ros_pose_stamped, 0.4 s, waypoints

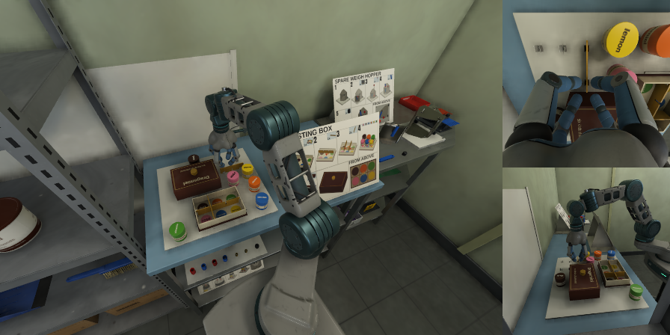R 630 -75 80, 0 0 -100, -62 78 0, 30, tips 0 -24 158, 24 0 158, 0 24 158, -24 0 157. Base. Camera 28 125 672, 62 -33 -71, -47 -88 1
pose: {position: {x: 0.6299, y: -0.0746, z: 0.0802}, orientation: {x: 0.330, y: -0.944, z: -0.001, w: 0.001}}
gripper: {position: 0.0295}
thumb: {thumb_x: 0.0000, thumb_y: -0.0244, thumb_z: 0.1578}
index: {index_x: 0.0242, index_y: 0.0000, index_z: 0.1575}
middle: {middle_x: 0.0000, middle_y: 0.0241, middle_z: 0.1575}
ring: {ring_x: -0.0241, ring_y: 0.0000, ring_z: 0.1574}
base: {forward: 0.0000, left: 0.0000, turn_left: 0.000}

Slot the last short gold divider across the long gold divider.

pose: {position: {x: 0.6290, y: -0.0746, z: 0.0745}, orientation: {x: 0.329, y: -0.944, z: 0.000, w: 0.000}}
gripper: {position: 0.0230}
thumb: {thumb_x: 0.0000, thumb_y: -0.0184, thumb_z: 0.1578}
index: {index_x: 0.0191, index_y: 0.0000, index_z: 0.1574}
middle: {middle_x: 0.0000, middle_y: 0.0191, middle_z: 0.1575}
ring: {ring_x: -0.0191, ring_y: 0.0000, ring_z: 0.1574}
base: {forward: -0.0001, left: 0.0000, turn_left: 0.001}
